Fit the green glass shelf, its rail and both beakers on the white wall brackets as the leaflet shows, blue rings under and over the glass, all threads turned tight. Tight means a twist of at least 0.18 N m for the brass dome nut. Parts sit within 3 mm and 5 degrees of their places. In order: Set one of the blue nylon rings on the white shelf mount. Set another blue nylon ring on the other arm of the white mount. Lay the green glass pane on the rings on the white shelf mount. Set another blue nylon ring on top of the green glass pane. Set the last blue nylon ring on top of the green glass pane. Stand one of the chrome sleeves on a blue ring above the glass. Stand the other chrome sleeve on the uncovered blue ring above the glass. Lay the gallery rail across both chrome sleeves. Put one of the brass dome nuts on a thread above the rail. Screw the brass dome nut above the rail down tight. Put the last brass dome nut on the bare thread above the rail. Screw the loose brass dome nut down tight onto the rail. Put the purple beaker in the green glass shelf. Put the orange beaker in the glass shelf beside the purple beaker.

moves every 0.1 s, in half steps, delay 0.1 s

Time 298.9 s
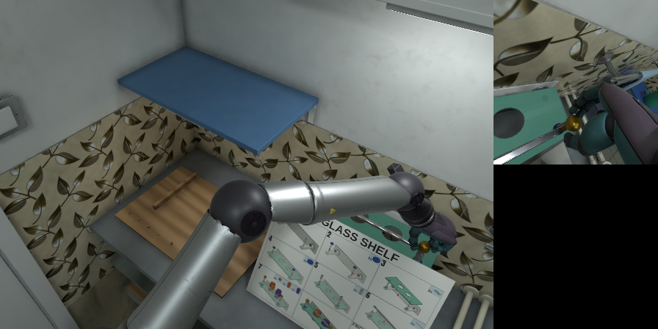C543 R604690384500600500600500502030t514525625i523569626m506570625r490541562l478540556e495617349

Rr500500502
Rr500500502
Rr500499501l500500501
Rr500499501
Rr500499501
hold
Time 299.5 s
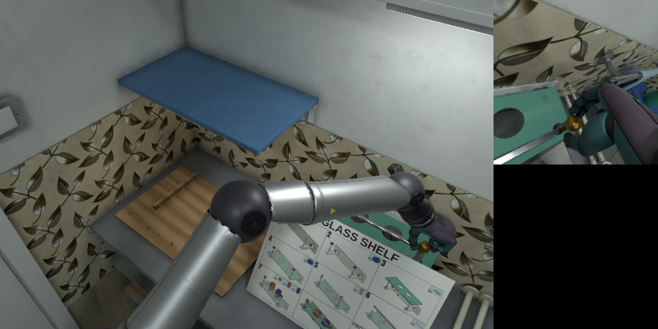C543 R604690384500600500600500502029t514524624i523569626m506569625r490540566l479538559e495617349

R499500497
R499500496
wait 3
R499500497500464500500
R498502499499426502500
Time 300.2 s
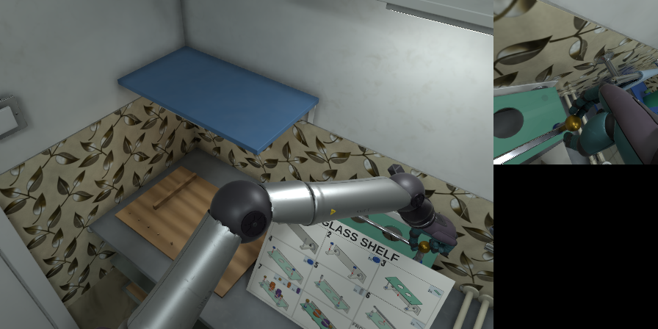C543 R604690383500600500600500502029t514524624i523569626m506569625r490540566l479538559e495617349

R499500497499394502500
R499496496500380500500
R501492498503376499500
R501490498505380497500
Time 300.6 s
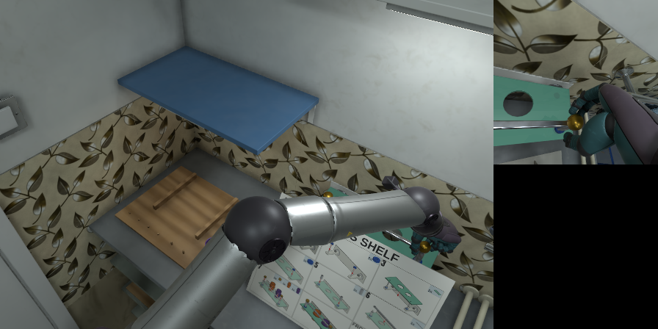C543 R604691383498600498589502545029t514524624i523569626m506569625r490540566l479538559e503614335

R503490499505410497500
R503490497505446497500
hold
hold
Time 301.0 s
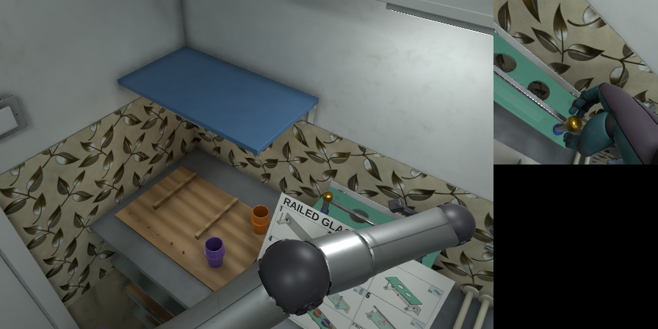C543 R604690384500600499555501583029t514524624i523569626m506569625r490540566l479538559e513620322

hold
R498498499
hold
hold
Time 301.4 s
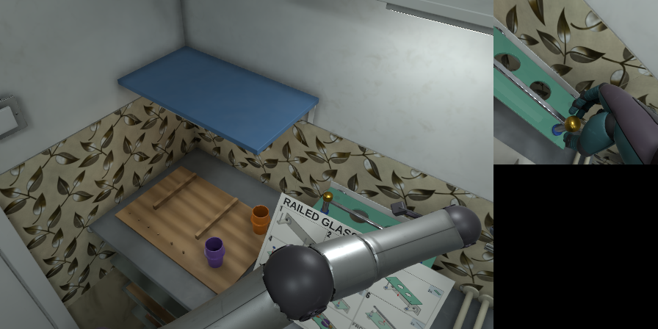C543 R604690384500600500552500585029t514524624i523569626m506569625r490540566l479538559e514621321

hold
hold
R496498501
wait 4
Rt501505500i500495500m500495500
hold
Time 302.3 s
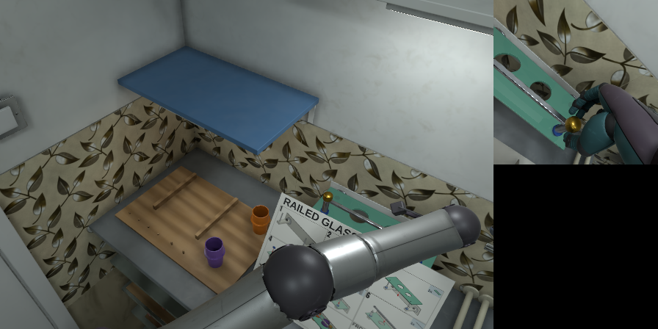C543 R604690384500600500552500585029t514524624i523569626m506569625r490540566l479538559e514621321

Ri500494500m500495500
Rt500499500i500494500m500495500
Ri500494500m500495500
R498498499t501508498i500497498m500497498l500501500
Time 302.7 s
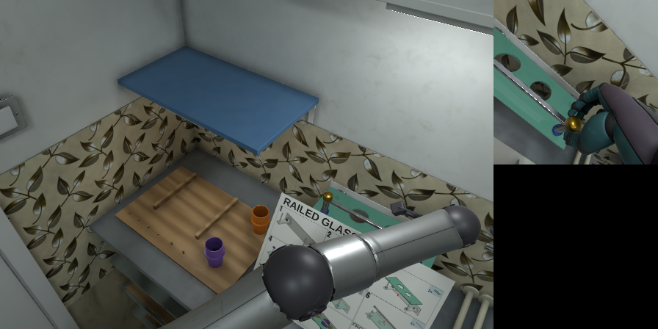C543 R604690384500600500552500585022t515527625i524563626m506564626r490540566l479538559e514621321

Rt502524493i499492496m500492496r500500498l500501498
Rt504536486i498486494m499487493r500500497l501500497
Rt504536484i497484493m499485492l501501497
Rt504535485i497483494m499483492r500500497l501501497
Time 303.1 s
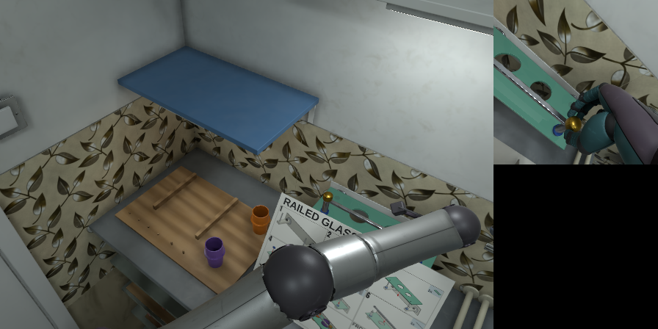C543 R604690384500600500552500585017t516529624i524561625m506562625r490540564l479539557e514621321

Rr500500497
Rr500500497l500500498
Rt503535484r500500497l500500498
hold
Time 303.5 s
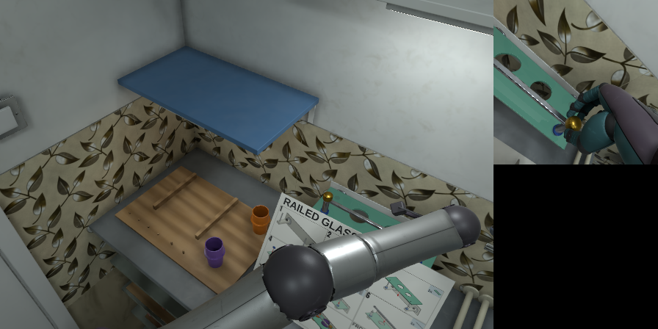C543 R604690384500600500552500585016t516530624i525560625m505562625r490540561l479540554e514621321

Rr500501497l500501498
R498496499500508500500
R499496497501520498500
R497496497501532498500r500501499l500501499
